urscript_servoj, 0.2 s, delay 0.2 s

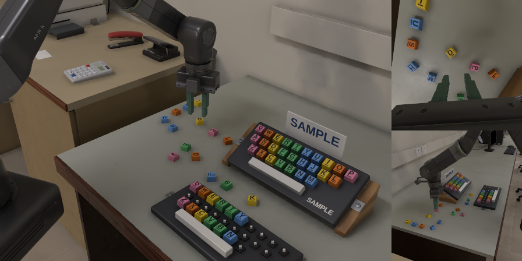R joints 21 58 68 0 55 -20, 596 -277 70, -1 0 -100, -1 -100 0, 30. Torso joints 452. Base. Camera -381 -640 654, 79 30 -53, 35 -94 0
servoj([0.3672, 1.0052, 1.1895, -0.0064, 0.9521, -0.3530])
rq_move(185)
set_torso([0.452])
set_base([0.000, 0.000, 0.0000])

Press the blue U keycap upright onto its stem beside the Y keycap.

servoj([0.2347, 1.1315, 0.9430, 0.0000, 1.0705, 0.0819])
